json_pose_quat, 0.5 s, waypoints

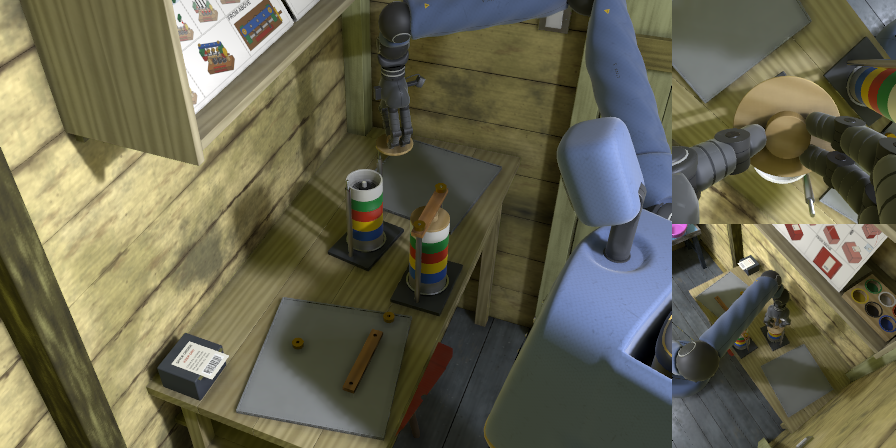R 792 -282 353, 0 -1 -100, -88 47 -1, 29, tips 0 -26 176, 15 27 178, -15 25 178. Base. Camera -272 932 1432, 56 -52 -65, -71 -70 -5
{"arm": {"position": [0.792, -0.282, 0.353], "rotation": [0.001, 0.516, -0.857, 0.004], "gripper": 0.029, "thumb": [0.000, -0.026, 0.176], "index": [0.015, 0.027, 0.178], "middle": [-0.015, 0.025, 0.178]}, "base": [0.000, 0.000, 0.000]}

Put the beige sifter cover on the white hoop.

{"arm": {"position": [0.831, -0.208, 0.303], "rotation": [-0.002, 0.516, -0.857, 0.001], "gripper": 0.014, "thumb": [0.000, -0.013, 0.173], "index": [0.015, 0.018, 0.176], "middle": [-0.015, 0.016, 0.176]}, "base": [0.000, 0.001, 0.000]}
